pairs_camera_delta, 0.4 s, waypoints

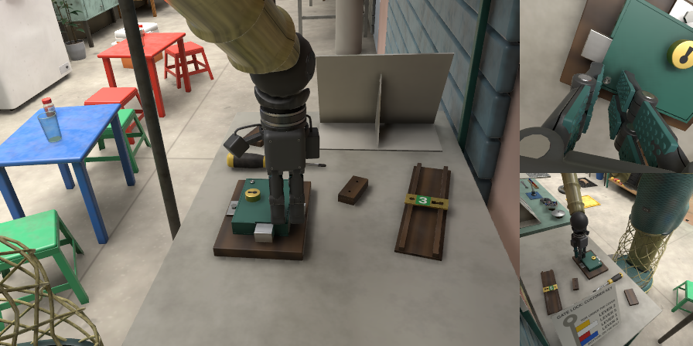R 43 54 706, 7 85 52, 2 -52 85, 18. Camera 1276, -8 -85 -52

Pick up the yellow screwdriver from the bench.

position x=-4 y=-20 z=-5 rotation rx=+0.2 ry=+0.6 rz=-0.5 grip=+3
